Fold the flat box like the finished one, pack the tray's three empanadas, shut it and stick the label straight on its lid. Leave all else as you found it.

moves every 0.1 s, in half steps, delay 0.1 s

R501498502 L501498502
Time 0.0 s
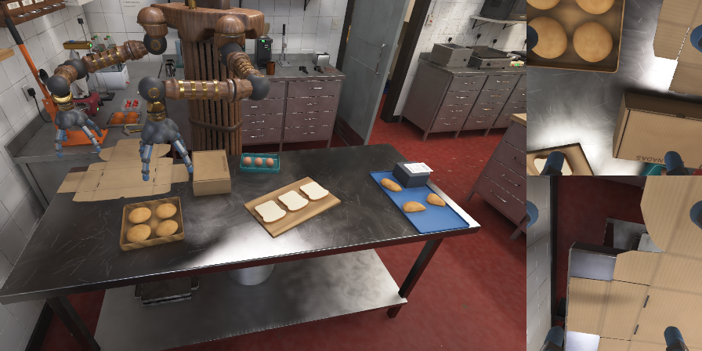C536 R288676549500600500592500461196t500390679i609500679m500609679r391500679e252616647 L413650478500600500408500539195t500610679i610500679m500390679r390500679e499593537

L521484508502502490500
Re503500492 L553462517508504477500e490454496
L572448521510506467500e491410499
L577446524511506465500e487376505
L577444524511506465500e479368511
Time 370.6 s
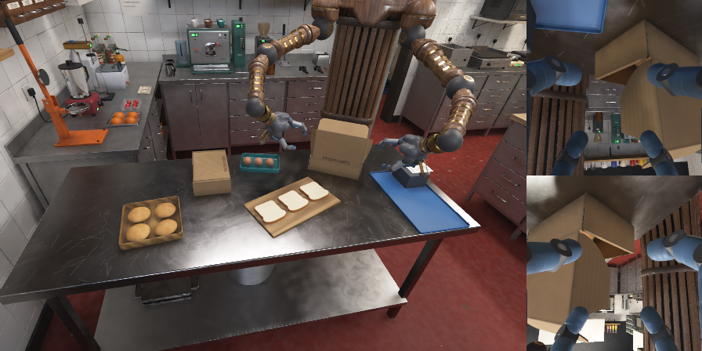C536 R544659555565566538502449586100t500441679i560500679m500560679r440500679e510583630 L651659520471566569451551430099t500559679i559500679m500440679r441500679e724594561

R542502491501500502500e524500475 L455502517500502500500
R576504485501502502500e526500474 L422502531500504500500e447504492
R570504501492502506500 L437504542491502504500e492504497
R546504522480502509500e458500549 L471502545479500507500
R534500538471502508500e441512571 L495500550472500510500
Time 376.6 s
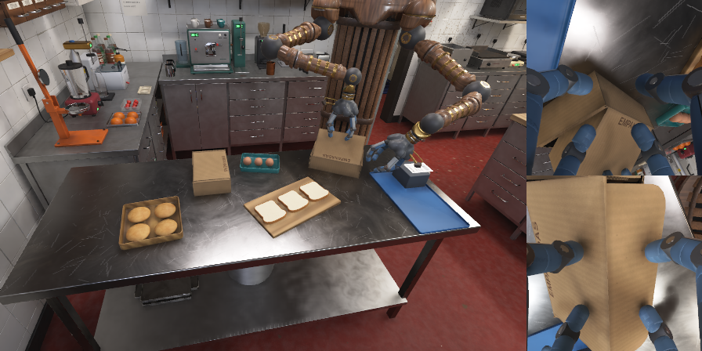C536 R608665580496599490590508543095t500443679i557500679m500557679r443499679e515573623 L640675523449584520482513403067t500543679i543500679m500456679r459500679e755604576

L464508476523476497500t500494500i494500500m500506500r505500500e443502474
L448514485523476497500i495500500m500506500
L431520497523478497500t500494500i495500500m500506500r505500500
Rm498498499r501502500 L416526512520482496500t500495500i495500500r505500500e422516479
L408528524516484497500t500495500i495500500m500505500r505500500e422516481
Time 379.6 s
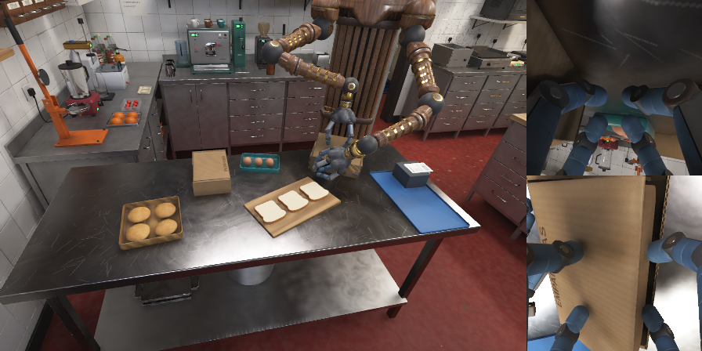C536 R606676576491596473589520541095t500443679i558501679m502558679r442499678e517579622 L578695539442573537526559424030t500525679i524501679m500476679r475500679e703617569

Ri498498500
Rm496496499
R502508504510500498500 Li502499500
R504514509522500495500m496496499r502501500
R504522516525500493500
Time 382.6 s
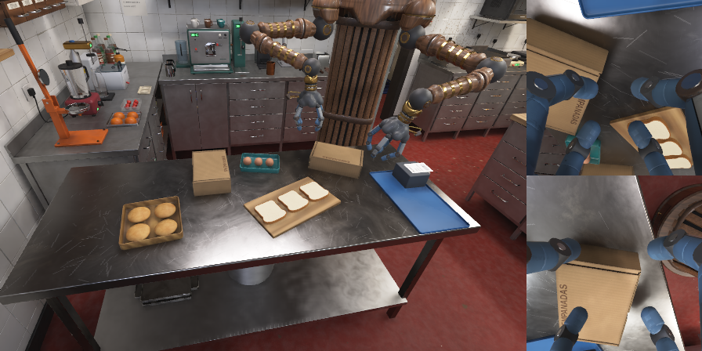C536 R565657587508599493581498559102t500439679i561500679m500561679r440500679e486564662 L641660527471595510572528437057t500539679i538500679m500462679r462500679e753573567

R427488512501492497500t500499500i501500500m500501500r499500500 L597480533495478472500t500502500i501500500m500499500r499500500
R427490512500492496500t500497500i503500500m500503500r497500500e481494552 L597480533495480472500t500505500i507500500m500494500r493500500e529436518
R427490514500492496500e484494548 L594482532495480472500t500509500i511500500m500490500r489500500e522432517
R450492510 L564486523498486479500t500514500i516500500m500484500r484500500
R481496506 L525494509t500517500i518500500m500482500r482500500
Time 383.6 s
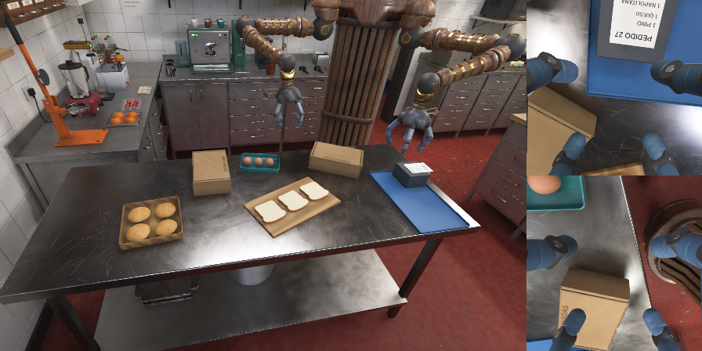C536 R542654590513599495576494565109t500435679i564500679m500564679r436500679e480562681 L672654536500600500589501455109t500564679i564500679m500436679r436500679e765554574

R502500504
hold
hold
hold
R502498504 Lt500504501i508500501m500496501r492500501
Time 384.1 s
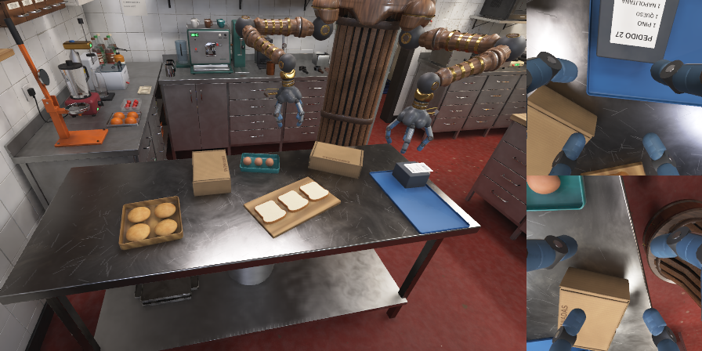C536 R542654590512599495576494565109t500435679i564500679m500564679r436500679e480562681 L672654536500600500589500455109t500564679i564500679m500435679r436500679e765554574

R502498504 Lt500517503i529500502m500484503r471500502
Lt500529503i555500494m500469502r445500494
Lt500536499i565500483m500463499r435500483
Lt500527497i546500483m500470497r454500483
Lt500516497i524500487r476500486
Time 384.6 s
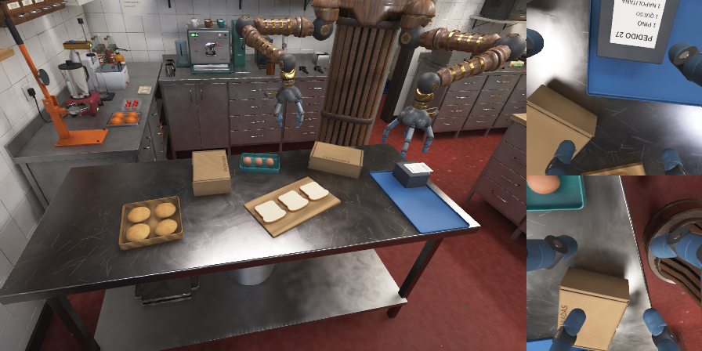C536 R542654590512599495576494565109t500435679i564500679m500564679r436500679e480562681 L672654537500600500589500455167t500593682i615500676m500407682r385500676e765554574

Lt500507498i513500490r487500490
Li510500492r490500492
Lr494500495
Lr497500498
B497503507
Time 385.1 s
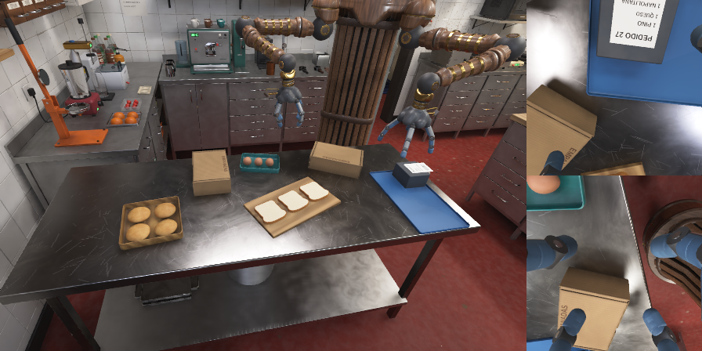C536 R542654590512599495576494565109t500435679i564500679m500564679r436500679e480562681 L672654536500600500589500455195t500610678i646500658m500391679r355500658e765554574

B489511522
B480519540
B473523551
B472524553
B476522546
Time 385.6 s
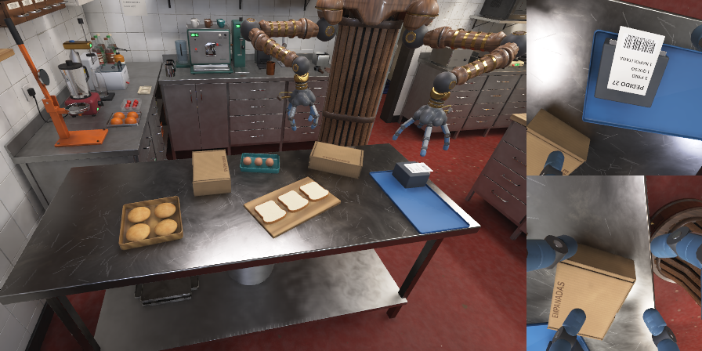C536 R563655584514599496568493573109t500435679i564500679m500564679r436500679e492561668 L698654544500600500594500465195t500610678i647500657m500390679r354500657e788553592

B484515532
B493506514
R482508494501500497500
hold
hold
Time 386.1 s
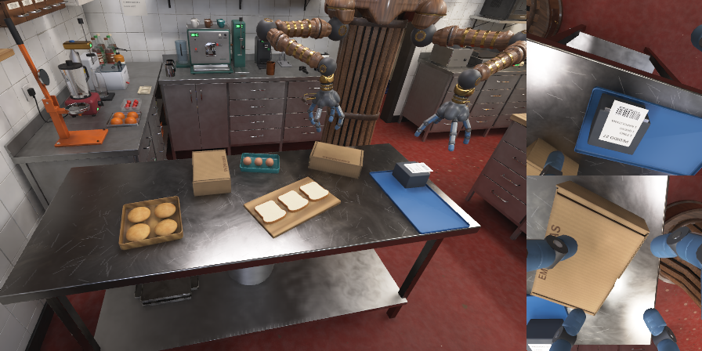C536 R586654581513599498560494579109t500435679i564500679m500564679r436500679e506562657 L724654555499600500597501475195t500610678i647500657m500390679r354500657e807554610

hold
hold
hold
hold
hold
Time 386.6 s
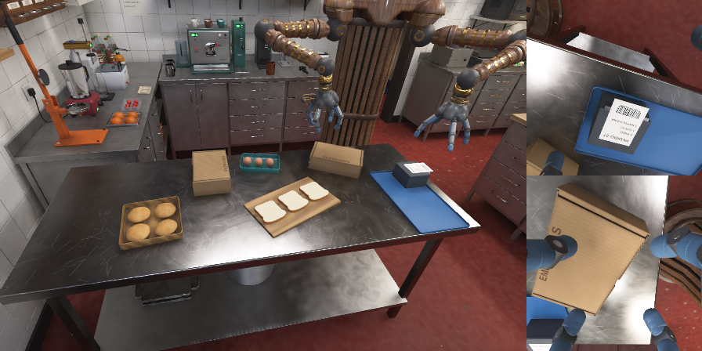C536 R586654581513599498560494580109t500435679i564500679m500564679r436500679e506562657 L724654556499600500597501475195t500610678i647500657m500390679r354500657e808553611

hold
R487500499500506500500t500503500i497500500m500497500r503500500 L500498500503486503500t500496501m500503500
R476500499500512500500t500508500i492500500m500492500r508500500 L504498498508472508500t500490501m500508500
R473500498501512497500t500512500i488500500m500488500r512500500 L504500498510466509500t500487500m500511500
R474500496501512497500t500512500i488500500m500488500r512500500 L503500497510466509500t500490500m500511500
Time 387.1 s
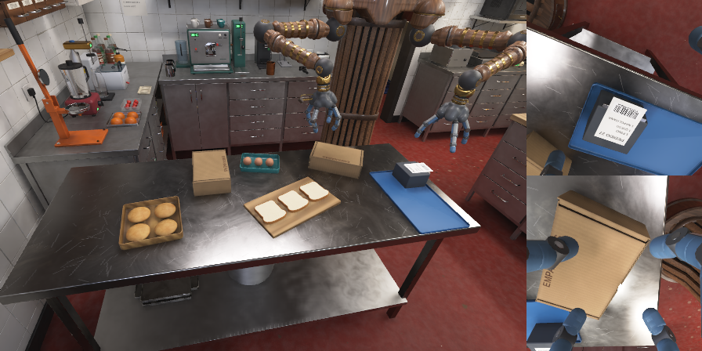C536 R582654580513599497564493577104t500438679i562500679m500562679r438500679e505562659 L723654555497600503599504485192t500606679i647500657m500394679r354500657e808555612

R472502495502514499500t500512500i488500500m500488500r512500500 L503500497510468509500t500493499m500511499e503516501
R470502495502514499500t500512500i488500500m500488500r512500500 L503500497510468509500t500495500m500511500
R472502497499514498500t500512500i488500500m500488500r512500500 L502500495510466509500t500495500m500511500
R473502498499512498500t500512500i488500500m500488500r512500500 L503500497509466507500t500494500m500512500
R472500497500512500500t500512500i487500500m500488500r512500500 L504498498509468507500t500493500m500511500e506514504
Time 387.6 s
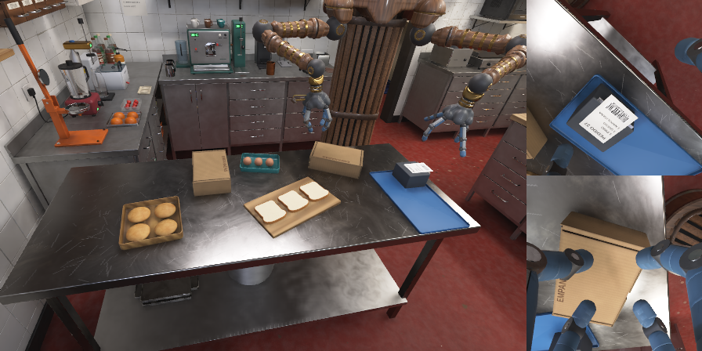C536 R575655578515599497573491568066t500458679i543500679m500543679r457500679e503563663 L724654553486599511598511519160t500592679i647500657m500412679r354500657e810560613

R472500497502514499500t500512500i487500500m500488500r512500500 L502500499508468509500t500492500m500511500
R474500496502512499500t500505500i494500500m500495500r505500500 L503500497510468509500t500492500m500512500
R477502497500510500500t500504500i494500500m500494500r505500500 L505500496512468508500t500492500m500512500e504514505
R479502496500510500500t500503499i496500498m500496499r504500499e500500500 L503500497512468508500t500492500m500512500
R480500498499510498500t500507497i489500495m500490496r510500496e499498503 L501500497512468508500t500492500m500512500
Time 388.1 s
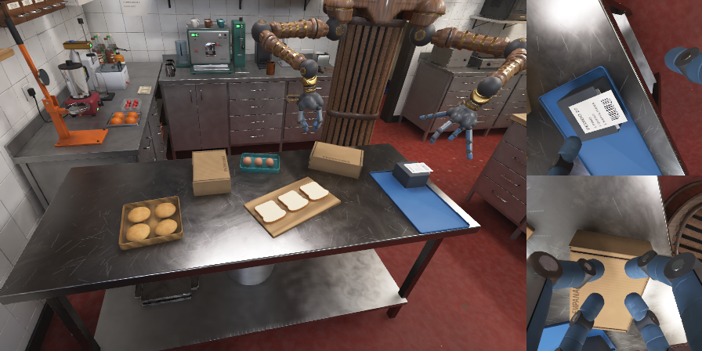C536 R567656577516599496580490559039t500472679i529500679m500530679r470500679e502564667 L724654552475596514585515550131t500580679i647500657m500430679r354500657e812564616

R481500497499510498500t500501499i498500499m500498499r501500499 L501500497512468508500t500492500m500512500
R482500499502508499500t500498501i502500501m500501501r500500501 L504502498512468508500t500491500m500512500e505516507
R484498498502508499500t500497502 L505500496512468508500t500488500m500513500
R487500499500508500500 L504502498514468507500t500488500m500513500
R489502500500506500500 L502504499514470507500t500488500m500513500
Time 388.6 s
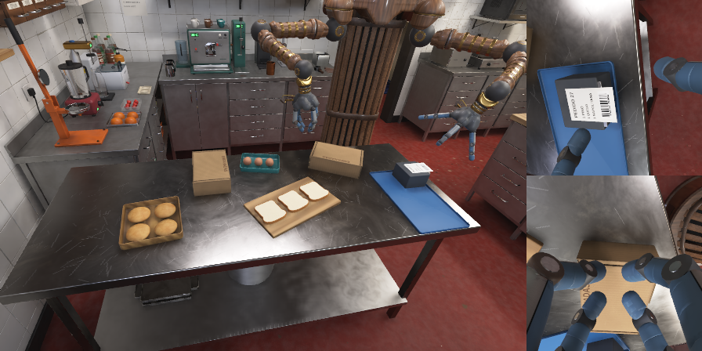C536 R562656576517599496585488551034t500473679i526500678m500526678r473500679e501564669 L724655551463592516564512576099t500566679i647500657m500447679r354500657e815568619

R489500500500504500500 L501502497514470507500t500488500m500513500e502516504
R491500499500504500500 L503502497515470509500t500488500m500513500
R491500499500504500500 L504502498515470509500t500488500m500513500
L504502498517470508500t500488500m500513500
R496498502500502500500 L503502497517470508500t500487500m500512499e502512504
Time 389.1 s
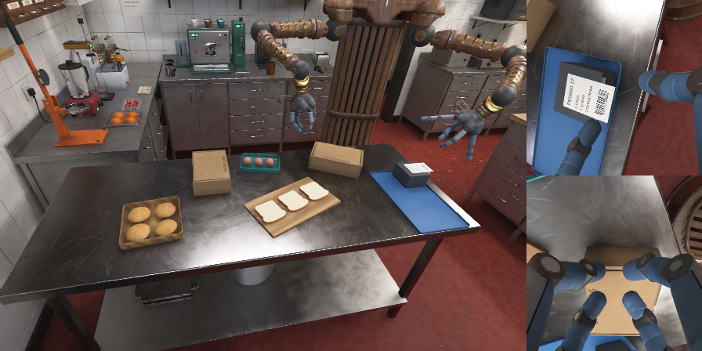C536 R559657575517598495587488547034t500473679i527500678m500527679r473500679e501564670 L724655549452586517538503593061t500547679i647500657m500466680r354500657e817573622

L503504497517470508500t500487500m500507499
L503504497518470507500t500487500m500504499
L502504499518470507500t500487500m500502500
L502504499518472507500t500497498i499500501m500507497r501500500
L504504498518472507500t500491494i496500504m500517491r504500503
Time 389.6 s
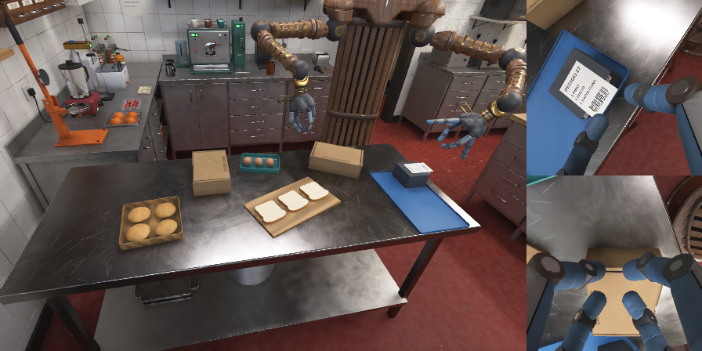C536 R558657575517598495588488546034t500473679i527500678m500527679r473500679e501565670 L724656548441579515509488599030t500527679i647500657m500477679r354500657e818577625

R499498503 L503504497518472507500t500498499i499500500m500501499r500500499e503512507
L502504499519472509500t500491498i498500502m500506497r502500502
L502504499519472509500t500487495i496500503m500512493r505500504
R501498502 L501504497519472509500t500484491i494500505m500520487r508500506
L501504497521474508500t500506504i504500496m500489506r497500497
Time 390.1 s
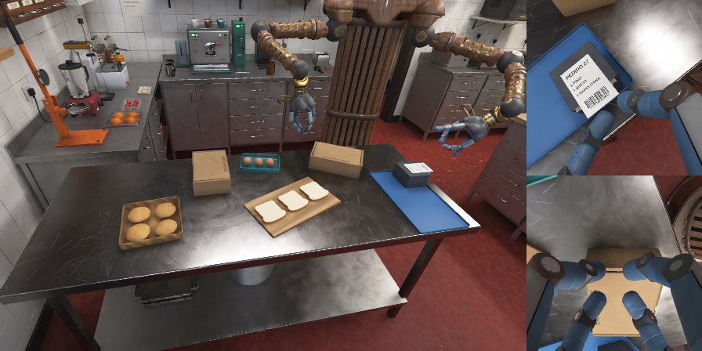C536 R558657575517598495588488546034t500473679i527500678m500527679r473500679e501565670 L725658547431572512484469594006t500515675i642500662m500489673r357500660e820581628

L504506498521474508500t500511507e501512506
L502506499522474510500i505500495r494500496
L502506499522474510500i505500496r497500498
L503506497522474510500
L503504497522474510500
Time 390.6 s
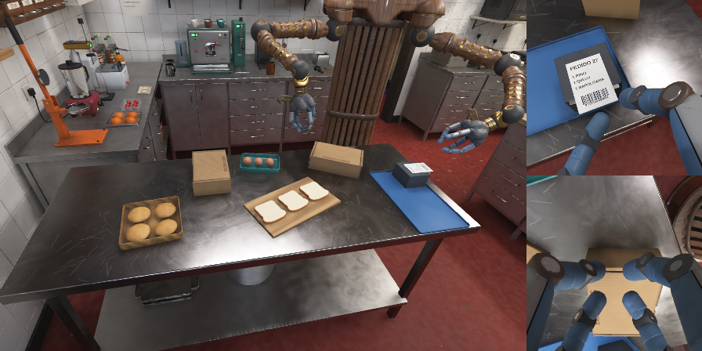C536 R558657575517599495588488546034t500473679i527500678m500527679r473500679e501565670 L725659545423563508465448578022t500521679i641500662m500479679r354500657e821586632

L502506499522476510500i504500496r498500498
L502506499522476510500
L502506499522478510500i503500497e498516505
L500504500514486507500i504500496
Li503500497
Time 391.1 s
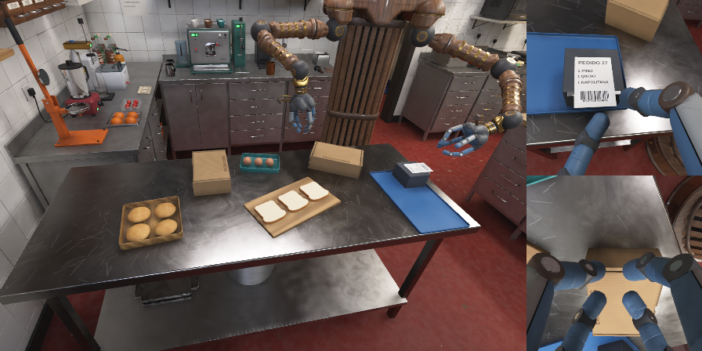C536 R558657575517599495588488546034t500473679i527500678m500527679r473500679e501565670 L725661544416554502456429555023t500522679i643500660m500479679r356500660e822591635

L499498503i505500496
hold
Li503500497
hold
R501498502 L501498502
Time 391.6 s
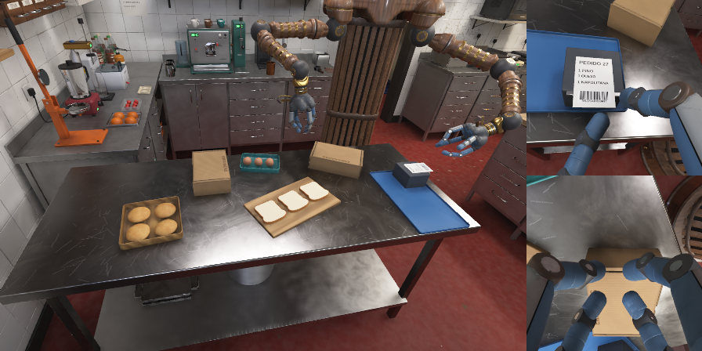C536 R558657575517598495588488546034t500473679i527500678m500527679r473500679e501564670 L725661544415553501455428553023t500522679i646500657m500479679r356500659e822591636

L503498503
hold
R501500502
hold
hold
R501496502 L500502500510490504500
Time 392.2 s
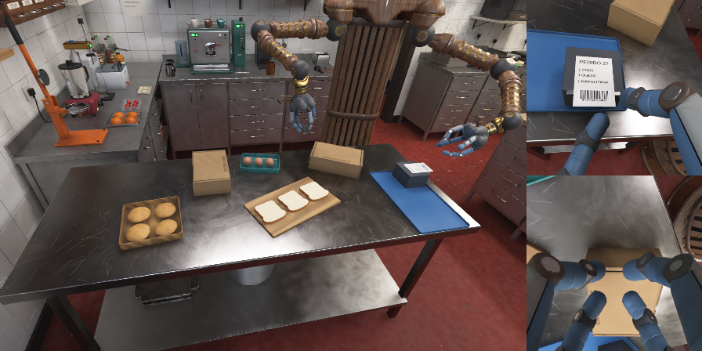C536 R558657575516599495588488546034t500473679i527500678m500527679r473500679e501565670 L725661544415553501455428553023t500522679i646500657m500479679r356500659e822591636

R503496503498502501500 L502504499520480511500e498528510
L502506499523478512500e495546519
L502506499524478511500
L502508499524476511500e494542518
L500510500523476512500e493550525
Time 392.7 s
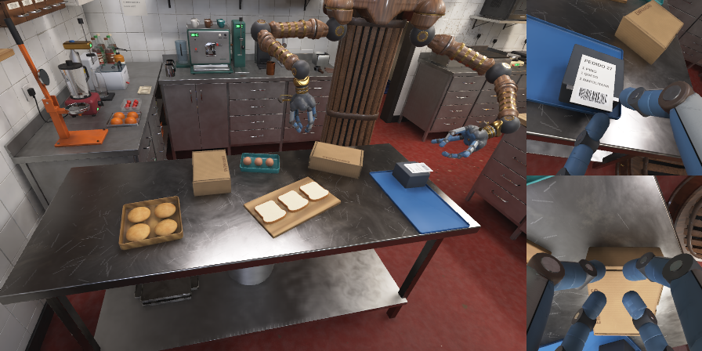C536 R559656575516599494588488546034t500473679i527500678m500527679r473500679e501564670 L726663543411545495455415529023t500522679i646500657m500479679r356500659e822598640

R499498503 L500506500523478514500e494538522
L502504499525478513500
L502508499524476511500e495530519
L500506500522478510500e493540525
L500502500512488508500
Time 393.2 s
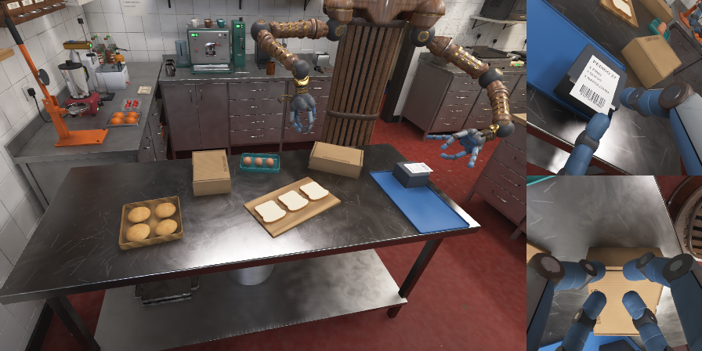C536 R559657575516599494588488546034t500473679i527500678m500527679r473500679e501564670 L726665542409537484463407498023t500522679i646500657m500479679r356500659e822607647

L502500499503496503500
hold
L499498503
L499504503
L501540502
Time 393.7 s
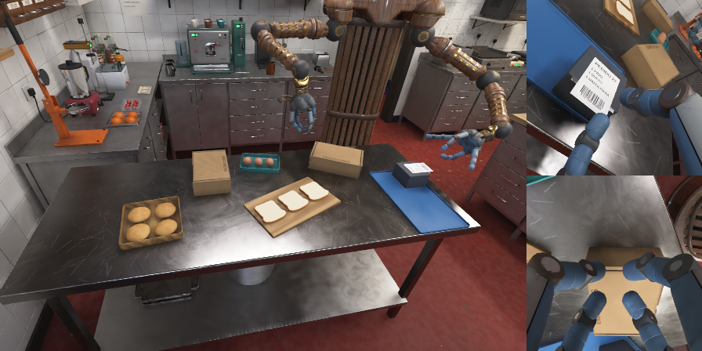C536 R559657575516599494588488546034t500473679i527500678m500527679r473500679e501564670 L726665541408536482465407493023t500522679i646500657m500479679r356500659e821611650

L502576499
L495584498499498498500
L485574496e470536485
L472546495e475520478
L463518494e480512478
